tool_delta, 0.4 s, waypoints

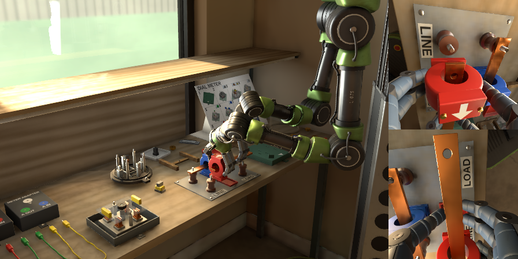R 150 608 1388, -1 100 -5, 69 -3 -72, 19, tips 0 -18 145, 12 19 146, -12 19 146. L 85 608 1322, -2 94 33, -67 -26 69, 68, tips 0 43 145, 12 -42 147, -12 -42 146. Base. Camera 702, 0 33 94, 100 1 0

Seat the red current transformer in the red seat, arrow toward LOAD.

R475500513500499500485t500517493i500485494m500486495 L503496511500500500485t500481497i500517498m500517498 B500500500
